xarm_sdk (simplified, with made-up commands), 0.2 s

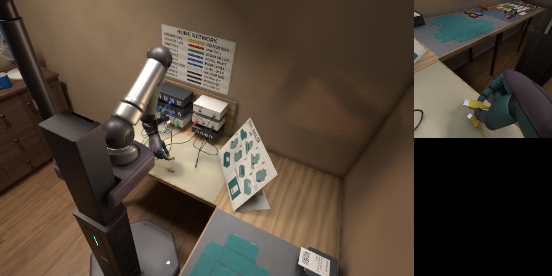R 317 -35 113, 21 -48 -85, -91 -40 0, 3, tips 15 34 124, 17 58 125, 7 45 63, -10 43 56, -22 42 51. Base. Camera -408 -537 997, 71 29 -64, 44 -89 9
arm.set_servo_cartesian([317.4, -35.2, 112.7, -179.9, -31.7, -66.3])
arm.set_gripper_position(28)
arm.move_thumb(14.7, 33.5, 123.7)
arm.move_index(17.1, 58.1, 125.1)
arm.move_middle(6.7, 45.2, 62.8)
arm.move_ring(-10.2, 42.5, 56.1)
arm.move_little(-21.9, 41.7, 51.3)
base.move(0.0, 0.0, 0.0)

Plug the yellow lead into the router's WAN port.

arm.set_servo_cartesian([350.0, -40.8, 137.1, -179.8, -32.4, -53.8])
arm.set_gripper_position(0)
arm.move_thumb(18.7, 58.5, 113.7)
arm.move_index(20.6, 33.9, 113.6)
arm.move_middle(6.7, 45.3, 62.8)
arm.move_ring(-10.4, 42.6, 56.0)
arm.move_little(-21.4, 41.5, 51.5)
base.move(0.2, 0.1, 0.0)
